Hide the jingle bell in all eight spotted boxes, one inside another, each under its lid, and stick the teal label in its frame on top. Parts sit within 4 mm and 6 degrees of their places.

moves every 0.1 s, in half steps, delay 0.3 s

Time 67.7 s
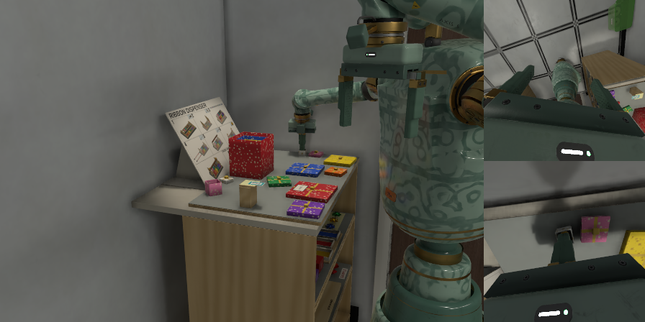C516 R561619689503599512596500471000e624551650 L552540412500600499439501579110e610514381

R500500500492500501510
hold
hold
hold
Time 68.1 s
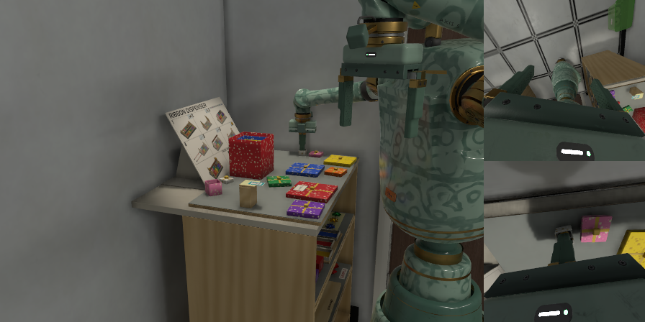C516 R561620689500600502596500473000e622552651 L552540412500600499439501579110e610514381

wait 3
R502492501
R500482500
R500474497
R498468496
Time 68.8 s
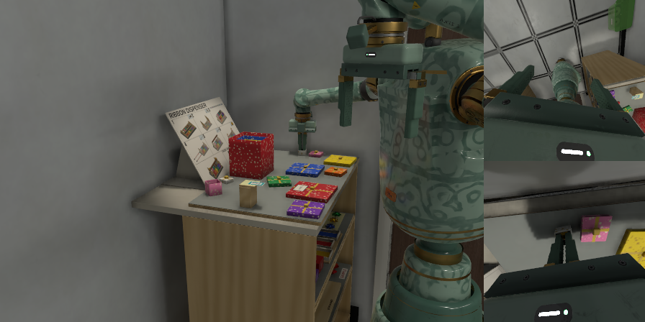C516 R561619689500600500596500472006e622552651 L552540412500600499439501579110e610514381

R495466491500498500500
R485466483500496500500
R477468471500494500500e496494502
R470468463500494500500e493494502
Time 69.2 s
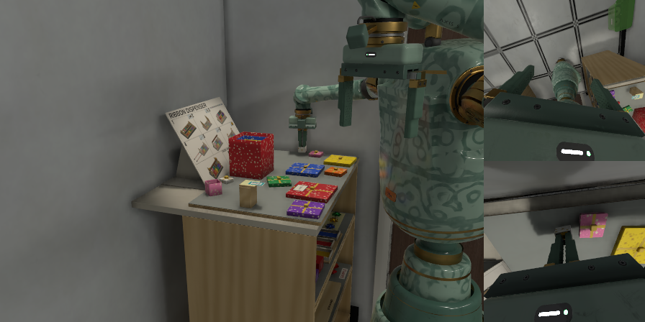C516 R561615689500600500596500472006e623550651 L552540412500600499439501579110e610514381

R468466459500494500500e490494503
R467466458500492500500
R466466460500492500500
R467468458500492500500
